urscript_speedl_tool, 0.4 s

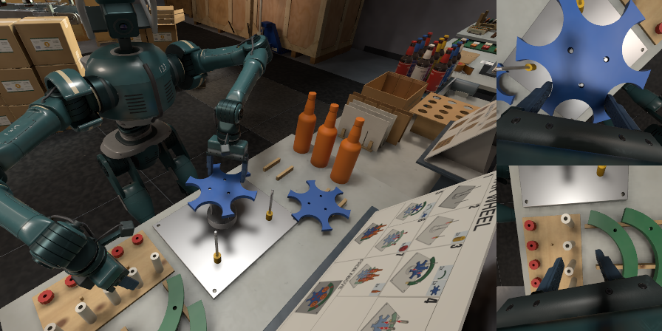R -267 594 290, 16 96 22, 82 0 -58, 60. L -49 568 610, -5 98 -17, -96 0 27, 98. Base. Camera 724, 2 65 76, 100 -3 0

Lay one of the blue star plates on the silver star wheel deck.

speedl(in_tool([0.000, 0.000, 0.000, 0.00, 0.00, 0.00]), a=5) # right
rq_move(117) # right
speedl(in_tool([-0.019, 0.000, 0.106, 0.00, 0.00, 0.00]), a=5) # left
rq_move(50) # left
set_base([0.000, 0.000, 0.000])
